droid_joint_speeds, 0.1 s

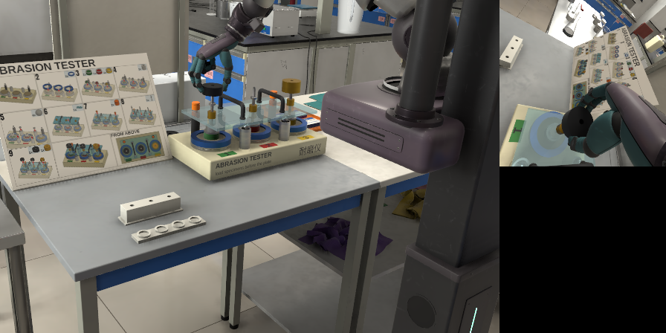R joints -25 53 -37 88 -100 -62 62, 591 116 219, 0 0 -100, 35 94 0, 45, tips 15 16 124, 23 75 125, 6 75 125, -10 42 56, -22 42 51. Torso joints 869. Base. Camera -577 876 584, 73 -56 -39, -59 -81 6

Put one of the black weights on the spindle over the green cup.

[0.02, 0.05, 0.03, 0.00, 0.04, 0.02, -0.05, 0.69, 0.000, 0.000, 0.000, 0.000, 0.000, 0.000, 0.000, 0.000, 0.000, 0.000, 0.000, 0.000, 0.000, 0.000, 0.000, 0.000, 0.000, 0.000, 0.00]
